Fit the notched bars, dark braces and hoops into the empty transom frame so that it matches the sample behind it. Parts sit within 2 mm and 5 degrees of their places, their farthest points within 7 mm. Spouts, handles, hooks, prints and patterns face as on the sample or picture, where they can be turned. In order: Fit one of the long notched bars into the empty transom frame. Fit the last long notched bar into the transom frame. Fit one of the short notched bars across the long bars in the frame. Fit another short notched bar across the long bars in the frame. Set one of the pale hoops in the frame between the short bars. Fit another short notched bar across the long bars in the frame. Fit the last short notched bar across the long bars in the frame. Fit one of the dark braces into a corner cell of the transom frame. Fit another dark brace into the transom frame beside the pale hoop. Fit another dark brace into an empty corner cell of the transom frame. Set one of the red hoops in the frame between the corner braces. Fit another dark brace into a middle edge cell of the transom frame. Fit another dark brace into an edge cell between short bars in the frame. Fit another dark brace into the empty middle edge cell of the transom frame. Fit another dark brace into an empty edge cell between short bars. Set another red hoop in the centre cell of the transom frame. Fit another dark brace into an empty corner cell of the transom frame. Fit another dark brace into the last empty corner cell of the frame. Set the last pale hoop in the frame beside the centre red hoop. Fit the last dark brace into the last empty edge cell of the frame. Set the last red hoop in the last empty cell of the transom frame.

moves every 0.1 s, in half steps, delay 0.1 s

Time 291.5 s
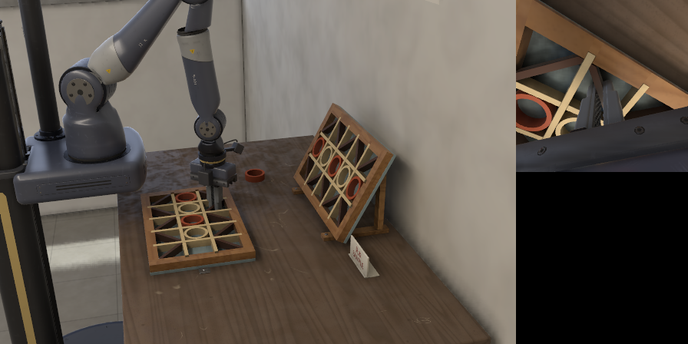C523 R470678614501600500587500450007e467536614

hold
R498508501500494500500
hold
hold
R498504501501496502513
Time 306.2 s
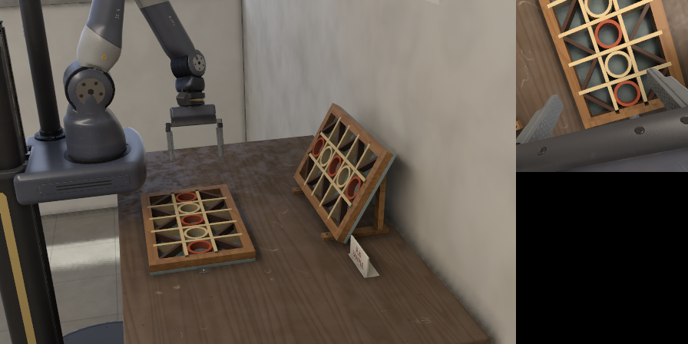C523 R459644621508593464402501482110e428510631

R461504596487496499500
R467506580490496501500
R478510556494498500500
R488512537
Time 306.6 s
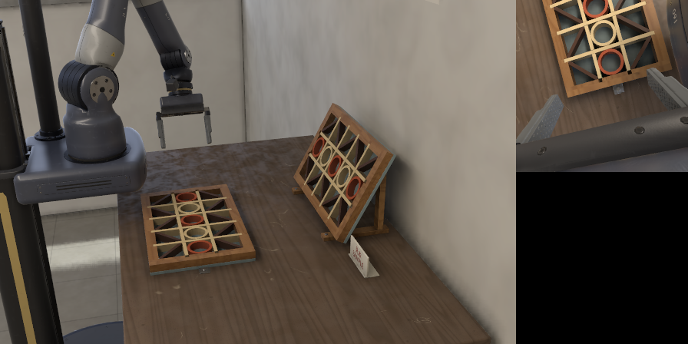C523 R450644641511588454403501477110e425513647

R494508516
hold
hold
hold
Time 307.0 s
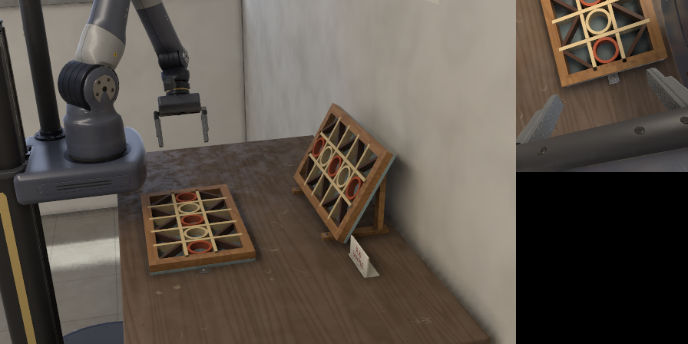C523 R448645646511588453403501477110e425515652

hold
hold
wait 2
R514500477500504500500
R529504456504510501500
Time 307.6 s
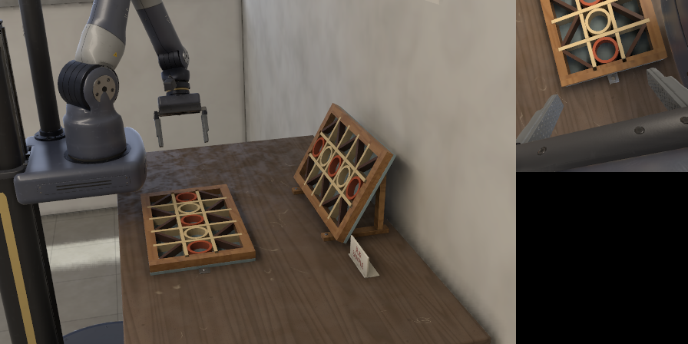C523 R449646646511588453403501478110e425515652

R546514435509520502500
R557522422511526501500
R558526419513526501500
R549524432510522499500
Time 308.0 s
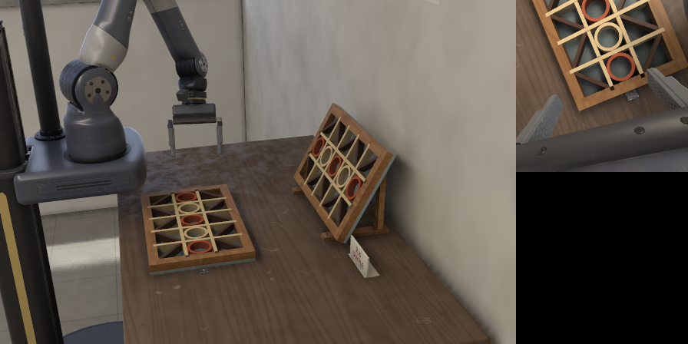C523 R460649632503591458400500493110e434516644

R536520450506514500500
R522516469504508499500
R510508485
hold
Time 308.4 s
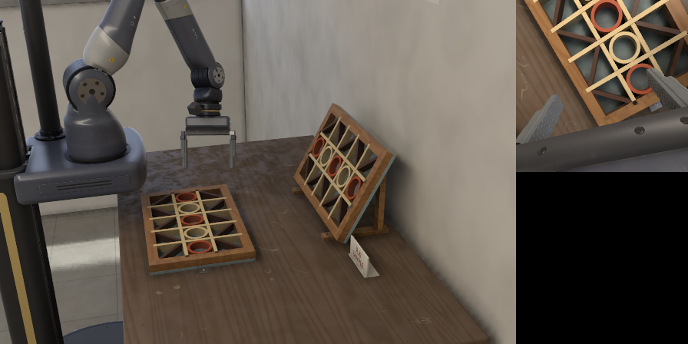C523 R467653623499593463400500503110e444518636

hold
hold
hold
R495498518496500501500
R492496538492500500500
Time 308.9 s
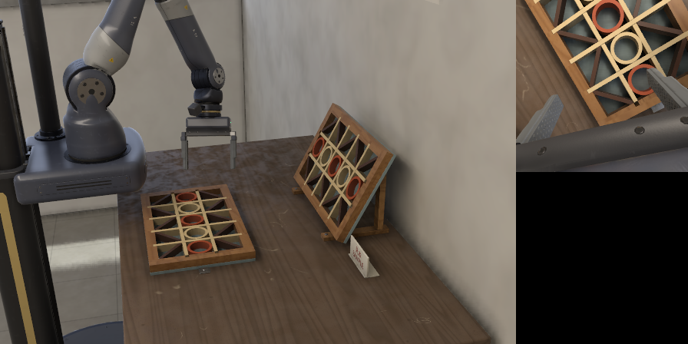C523 R467653622499593463400500503110e444519635

R490500553487500499500
R489504557485500500500
R490510546488500501500
R493512527
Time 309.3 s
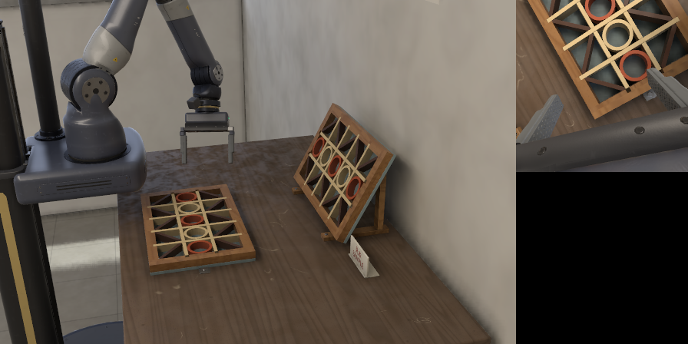C523 R465653633499589454400501503110e443521646

R497508511498500501500
hold
hold
hold
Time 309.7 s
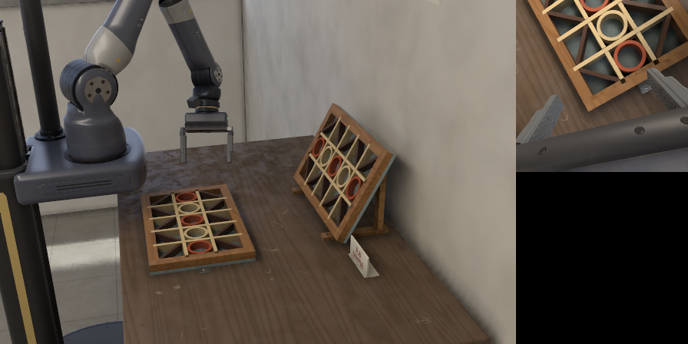C523 R464655637499587452400500503110e444524651

R500490494508500500500
R499484490516500499500
R498488486516502499500
R499496488514500498500
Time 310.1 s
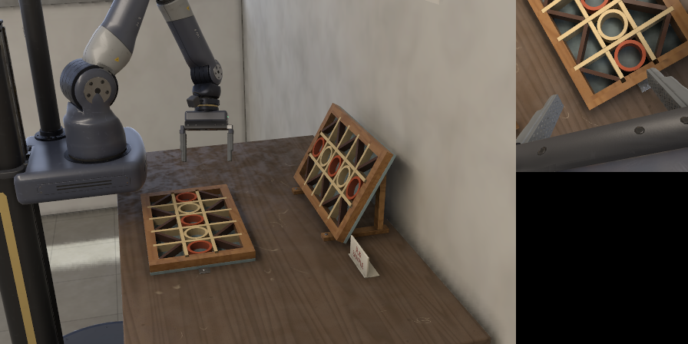C523 R464654636499590457400500503110e442521647

R500500492
hold
R499500498
hold
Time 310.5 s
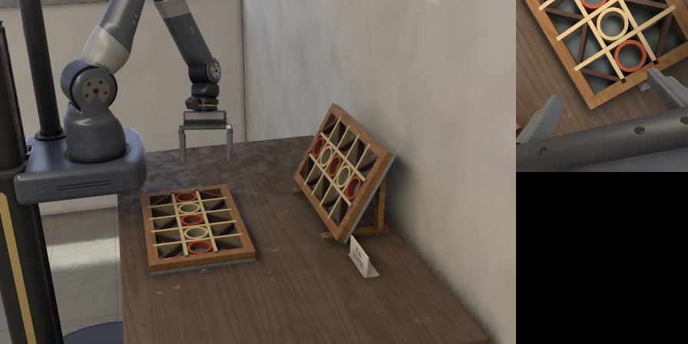C523 R464653635500593463400501503110e441519643

hold
hold
hold
hold
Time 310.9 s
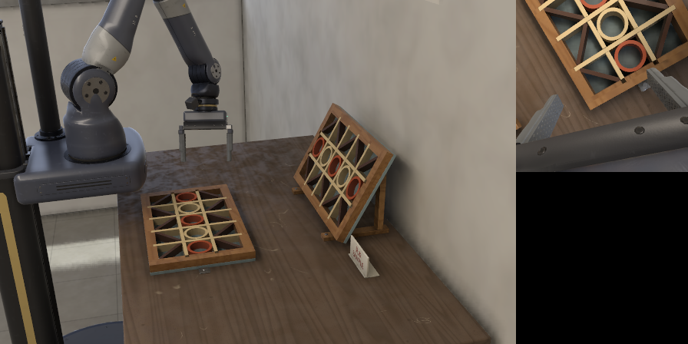C523 R464653635500593463400501503110e441519643

hold
hold
hold
hold
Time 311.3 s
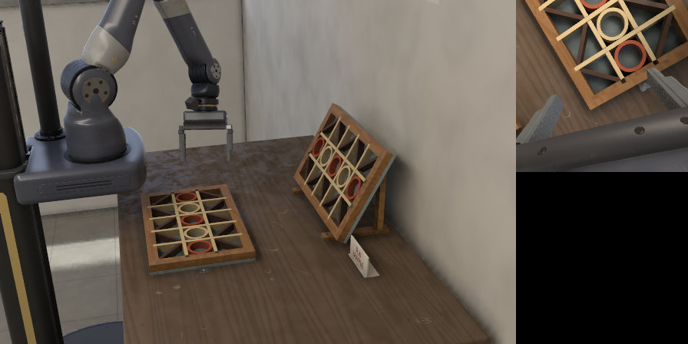C523 R464653635500593463400501503110e441519643

done
